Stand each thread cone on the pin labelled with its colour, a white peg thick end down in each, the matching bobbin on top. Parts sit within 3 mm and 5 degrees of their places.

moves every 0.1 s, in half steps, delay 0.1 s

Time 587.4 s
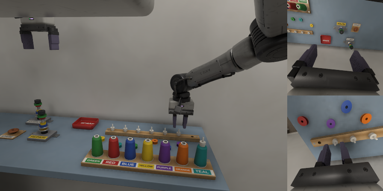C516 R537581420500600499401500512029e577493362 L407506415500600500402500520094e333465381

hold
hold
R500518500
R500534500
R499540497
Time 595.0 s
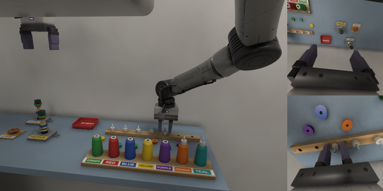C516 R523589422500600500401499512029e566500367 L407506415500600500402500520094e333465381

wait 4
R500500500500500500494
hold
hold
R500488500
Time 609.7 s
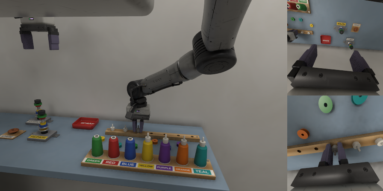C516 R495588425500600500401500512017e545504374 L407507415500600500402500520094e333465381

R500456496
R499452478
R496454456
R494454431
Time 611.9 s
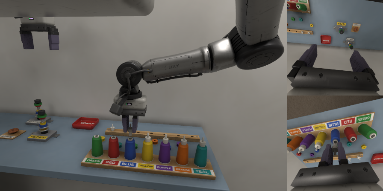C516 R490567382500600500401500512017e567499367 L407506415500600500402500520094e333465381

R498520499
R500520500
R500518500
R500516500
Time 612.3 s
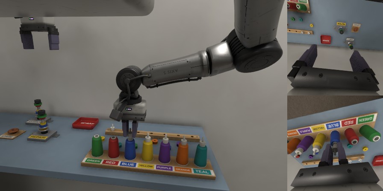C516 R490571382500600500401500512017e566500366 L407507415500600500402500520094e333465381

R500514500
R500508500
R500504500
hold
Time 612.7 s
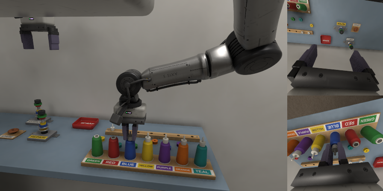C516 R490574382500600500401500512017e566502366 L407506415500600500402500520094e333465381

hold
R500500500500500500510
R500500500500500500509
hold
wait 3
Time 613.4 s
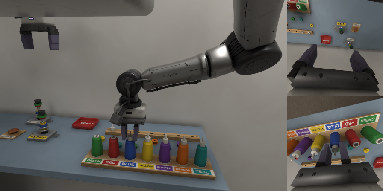C516 R490574382500600500401500512026e566502366 L407507415500600500402500520094e333465381

R500498500
R499488502
R499478506
R496478528
R490486552
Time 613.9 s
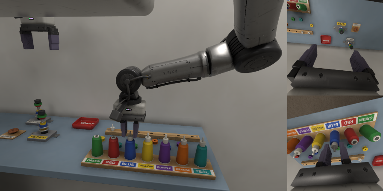C516 R489571383500600500401500512026e566501366 L407507415500600500402500520094e333465381

R483496578
R480504590498500499503
R480510597
R480516597
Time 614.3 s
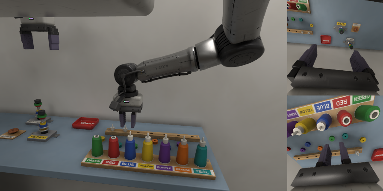C516 R486571400500600499401501512026e560498372 L407507415500600500402500520094e333465381

R481522596
R482526591
R484528579
R487530562
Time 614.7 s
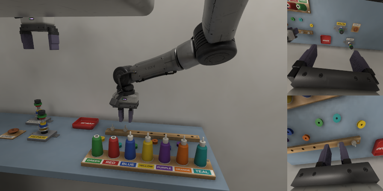C516 R482575420500600499401501512026e546498378 L407506415500600500402500520094e333465381

R492528537
R495524516
R500516504
hold
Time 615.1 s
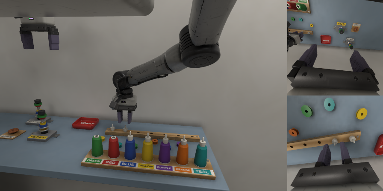C516 R481581427500600499401500512029e537500379 L407506415500600500402500520094e333465381

hold
hold
R501516498502500501500
R501534498
R501540498
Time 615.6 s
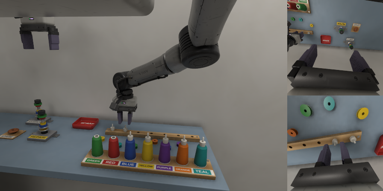C516 R481582427500600500401500512029e536501378 L407506415500600500402500520094e333465381

R500534500500500500483
R499520502
R500510500
R500504500
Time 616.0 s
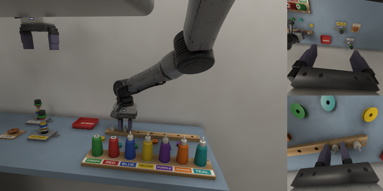C516 R481589427500600500401500512029e532504377 L407506415500600500402500520094e333465381

hold
hold
hold
R500500500
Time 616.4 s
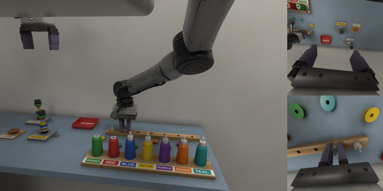C516 R481590427500600500401500512017e532505377 L407506415500600500402500520094e333465381

R500500500500500500494
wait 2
R500488500
R500474500
R502462501
R500456496
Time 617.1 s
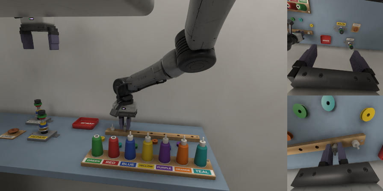C516 R481586427500600500401500512017e534503377 L407506415500600500402500520094e333465381

R497454477
R496454456
R494454431
R492456414500500500500e551494488
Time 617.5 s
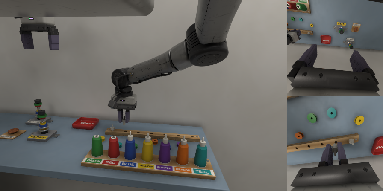C516 R480576420500600501401500512017e541499378 L407506415500600500402500520094e333465381

R490460406
R487466402
R487470402
R490476406
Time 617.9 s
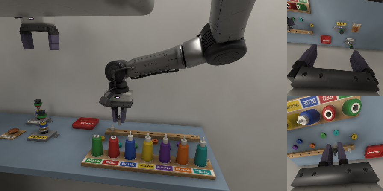C516 R478568400500600501401500512017e551498376 L407507415500600500402500520094e333464381

R492486419
R493496436
R494506462
R497514485
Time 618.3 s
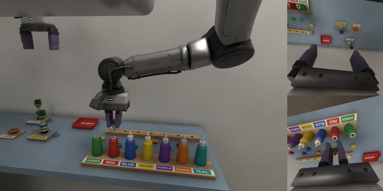C516 R476565384500600501401500512017e555499373 L407507415500600500402500520094e333465381

R498512496
R500506500
R500502500
hold
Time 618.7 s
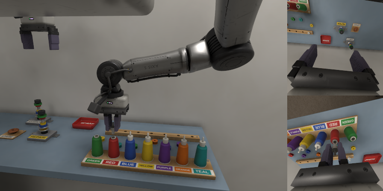C516 R476567383500600501401500512017e554501373 L407506415500600500402500520094e333464381

hold
R500510500
R500518500
R500520500
R500518500
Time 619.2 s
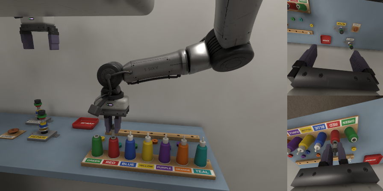C516 R476569383500600500401500512017e554502372 L407507415500600500402500520094e333465381

R500518500
R500518500
R499514502
R499508502
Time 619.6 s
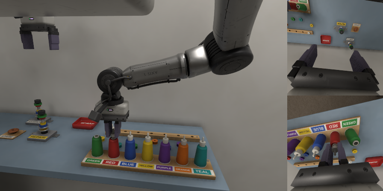C516 R476573383500600500401500512017e553503371 L407506415500600500402500520094e333464381

R500504500
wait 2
R501502498500500500510
R501502498500500500509
hold
R500502500
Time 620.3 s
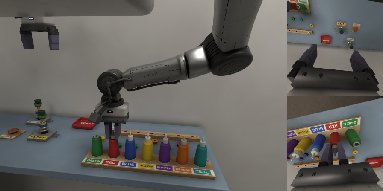C516 R476574383500600501401500512017e553504371 L407506415500600500402500520094e333464381

hold
hold
R500492500
R499482502
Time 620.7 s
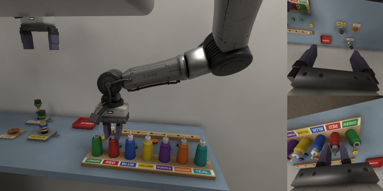C516 R476574383500600501401500512026e553504371 L407507415500600500402500520094e333465381

R497478517
R493480540
R488488565
R483500585
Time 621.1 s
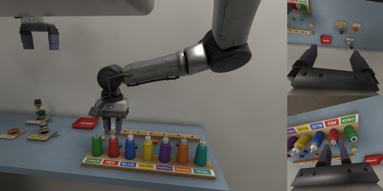C516 R475570387500600501401500512026e552501373 L407507415500600500402500520094e333464381

R480508595500500500503
R480512597
R480518597
R480524595499500502500
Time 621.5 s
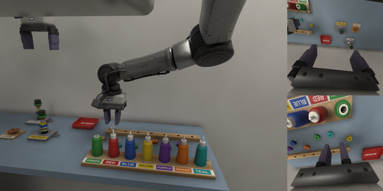C516 R471572407500600500401500512026e543499378 L407506415500600500402500520094e333465381

R481528584
R487530571
R490528550
R495526525
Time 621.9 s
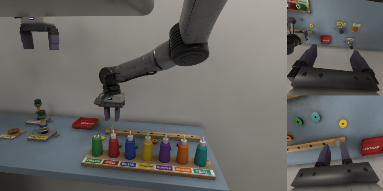C516 R467577425499600499401500512029e528499380 L407506415500600500402500520094e333464381

R498520508
hold
R500502500
hold
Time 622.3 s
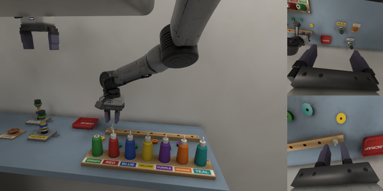C516 R467581429499600500401500512029e523501380 L407507415500600500402500520094e333464381

hold
R500518500501500498500
R499534502
R498540499
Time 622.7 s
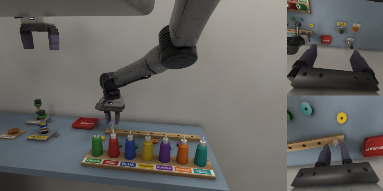C516 R467584429500600500401500512029e522502379 L407506415500600500402500520094e333464381

R500534500501500498483
R500522500
R500510500
hold
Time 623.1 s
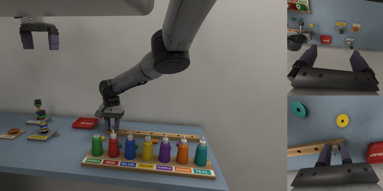C516 R467590429501600500401501512024e517505377 L407507415500600500402500520094e333465381

R500502500
hold
hold
R500502500499500502494
hold
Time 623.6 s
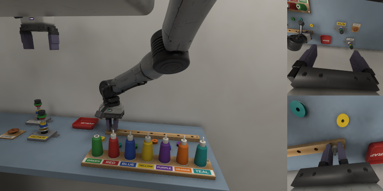C516 R467590429501600500401501512017e517505377 L407507415500600500402500520094e333464381

hold
R500488500
R500474500
R500460500500502500500
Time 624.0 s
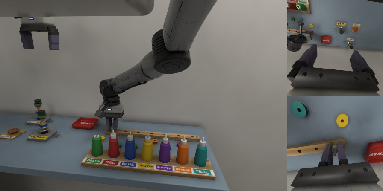C516 R467588429500600500401500512017e517505378 L407507415500600500402500520094e333465381

R500454496500506500500
R498454476500518500500e545490506
R497456457500530500500
R493462440500534500500
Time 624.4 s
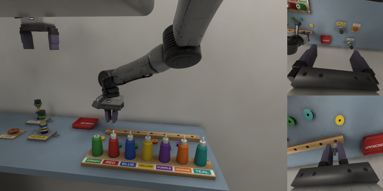C516 R466579425500600501402500521017e525501380 L407506415500600500402500520094e333465381

R492464435500536500500
R492468430498538499500
R492472430497538501500
R492476430499538502500
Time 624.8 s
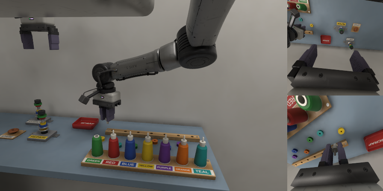C516 R465571411501600501412500547017e535501379 L407506415500600500402500520094e333465381

R492478430500538500500
R491480428498538499500
R491482428498536499500
R492488430500528500500e510526478
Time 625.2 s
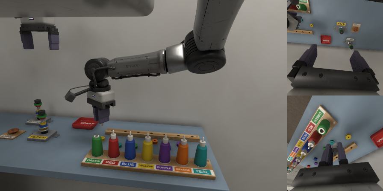C516 R463566396500600500428500570017e540504376 L407506415500600500402500520094e333465381

R491496439500522500500
R495506460
R498514483500504500500
R500512496
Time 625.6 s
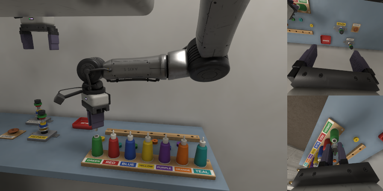C516 R461566385500600500438500579017e541509372 L407507415500600500402500520094e333465381

R498508499
hold
hold
R502500501
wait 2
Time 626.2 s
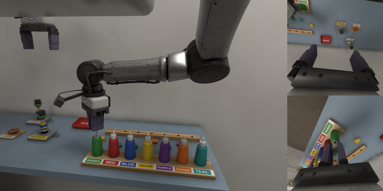C516 R461567385500600500438500579017e541509371 L407507415500600500402500520094e333465381

hold
R500506500
R500514500
R501518498
R500518500
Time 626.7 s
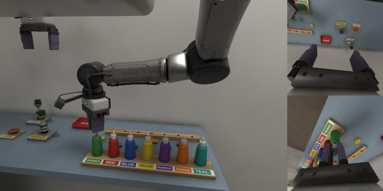C516 R461569385500600500438500579017e541510371 L407507415500600500402500520094e333465381

R500518500
R500518500
R500514500
R500508500
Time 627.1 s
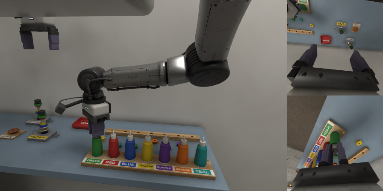C516 R461573385500600500438500579017e540511370 L407506415500600500402500520094e333465381

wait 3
R500500500500500500510
R500500500500500500509
hold
hold
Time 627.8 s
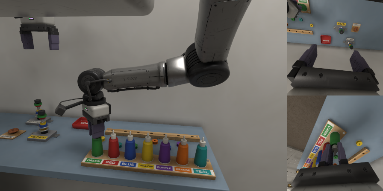C516 R461574385500600500438500579017e540512370 L407506415500600500402500520094e333465381

hold
hold
R500492500
R500478500
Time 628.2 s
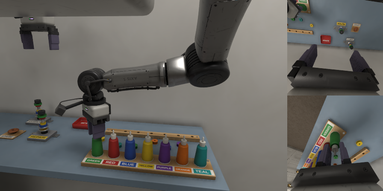C516 R461574385500600500438500579026e540512370 L407507415500600500402500520094e333465381

R500466507500506500500
R498460515500518500500
R496470530500528500500
R493492547500532500500
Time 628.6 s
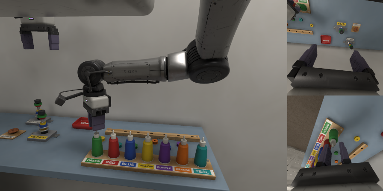C516 R461566387500600500446500584026e541510371 L407507415500600500402500520094e333465381

R493512556500536500510
R493524556500538500500
R494530554500538500500
R493534552500536500500
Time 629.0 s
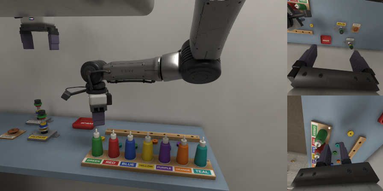C516 R460569399500600500470500595026e537510372 L407507415500600500402500520094e333465381

R493536547500536500500
R494540545502536501500
R496544542502536501500
R495548536500534500500
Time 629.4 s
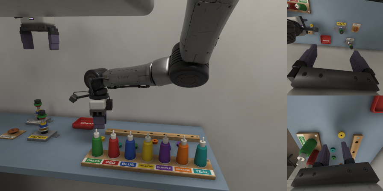C516 R459578409500600500497500600036e529512371 L407506415500600500402500520094e333465381

R496544528500524500500
R498538515
R500526504502502501500
R500512500
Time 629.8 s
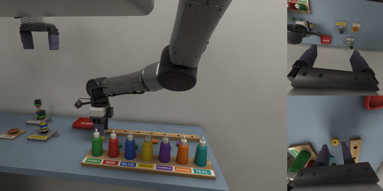C516 R458587414500600499512501599036e522515370 L407506415500600500402500520094e333465381

R500502500
hold
hold
R500514500
R500528500501500498500
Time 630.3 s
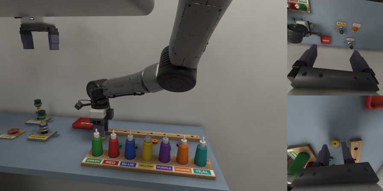C516 R458588414500600500512500599036e521515369 L407507415500600500402500520094e333465381

R498530499
R498526499500500500484
R502520501
R500512500
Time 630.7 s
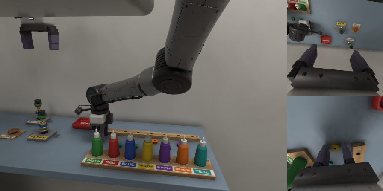C516 R458594414500600500512500599036e518517368 L407506415500600500402500520094e333465381

hold
hold
hold
hold
R502500501500500500494
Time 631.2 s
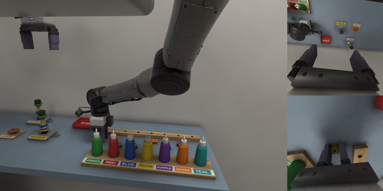C516 R458595414500600500512500599024e517517368 L407507415500600500402500520094e333465381

hold
hold
hold
R501482498
R505464496
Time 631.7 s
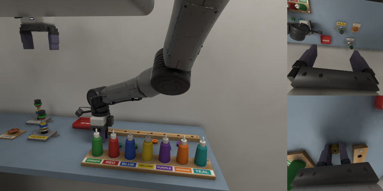C516 R458595414500600500512500599024e517517368 L407507415500600500402500520094e333465381

R522444485e556498503
R540432470
R560432456
R569438450
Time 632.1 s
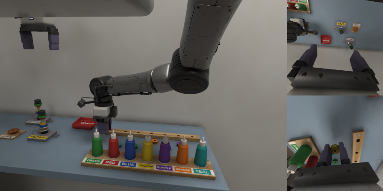C516 R464582410500600501512499599024e529516368 L407507415500600500402500520094e333465381

R576444445
R578450441
R581456441
R581462441
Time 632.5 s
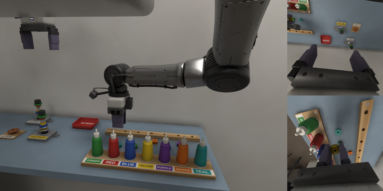C516 R480570398500600501512499599024e551513364 L407506415500600500402500520094e333465381

R585466438
R582474439
R571484446
R556496456
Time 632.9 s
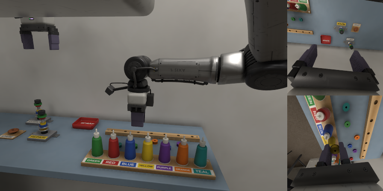C516 R498563385500600501512499599024e571509355 L407507415500600500402500520094e333465381

R534508473
R516516488
R504514498
hold
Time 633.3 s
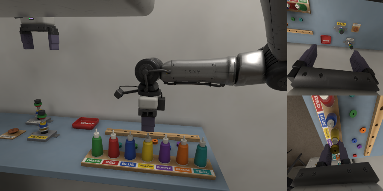C516 R504565380500600500512500599024e579508349 L407507415500600500402500520094e333465381

R500502500
hold
hold
R500506500
R500514500
